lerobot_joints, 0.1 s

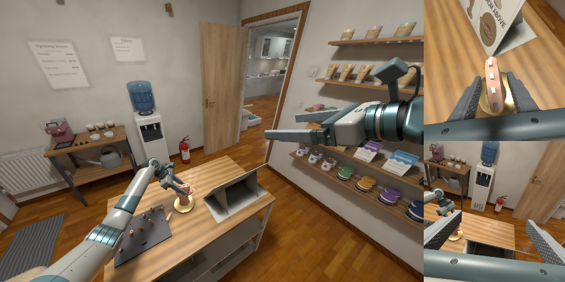R joints 73 51 -23 144 -106 88 39, 525 -185 670, 76 50 -41, 59 -80 12, 128. L joints 38 20 -16 71 58 -90 117, 718 209 149, 15 -54 -83, -97 -26 0, 50. Torso joints 892. Base. Camera 146 5 841, 85 5 -52, 6 -100 0
{"right_j1.pos": 72.7, "right_j2.pos": 51.3, "right_j3.pos": -23.2, "right_j4.pos": 143.6, "right_j5.pos": -105.9, "right_j6.pos": 88.5, "right_j7.pos": 38.9, "right_grip.pos": 100, "left_j1.pos": 38.0, "left_j2.pos": 20.4, "left_j3.pos": -16.0, "left_j4.pos": 71.3, "left_j5.pos": 57.8, "left_j6.pos": -89.6, "left_j7.pos": 116.6, "left_grip.pos": 39, "t1.pos": 892.5, "forward.pos": 0.0, "left.pos": 0.0, "turn_left.pos": 0.0}

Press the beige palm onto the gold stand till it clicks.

{"right_j1.pos": 72.7, "right_j2.pos": 51.3, "right_j3.pos": -23.2, "right_j4.pos": 143.6, "right_j5.pos": -105.9, "right_j6.pos": 88.5, "right_j7.pos": 38.9, "right_grip.pos": 100, "left_j1.pos": 38.1, "left_j2.pos": 20.4, "left_j3.pos": -16.0, "left_j4.pos": 71.2, "left_j5.pos": 57.8, "left_j6.pos": -89.6, "left_j7.pos": 116.6, "left_grip.pos": 8, "t1.pos": 892.5, "forward.pos": 0.0, "left.pos": 0.0, "turn_left.pos": 0.0}
